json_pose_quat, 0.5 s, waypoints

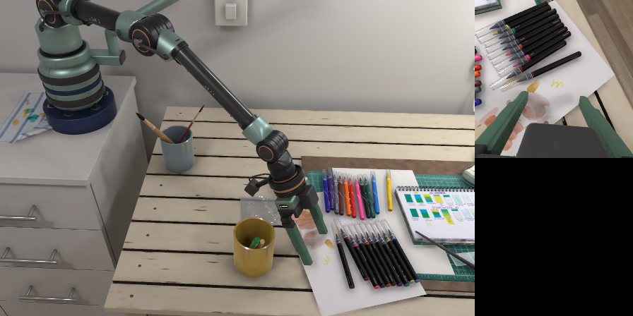R 348 581 786, 25 41 -88, 90 -44 5, 80. Camera 868 447 1462, -75 -3 -66, -5 100 0
{"arm": {"position": [0.348, 0.581, 0.786], "rotation": [0.112, -0.818, -0.518, -0.222], "gripper": 0.080}}

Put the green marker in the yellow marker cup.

{"arm": {"position": [0.352, 0.583, 0.769], "rotation": [0.112, -0.816, -0.520, -0.225]}}
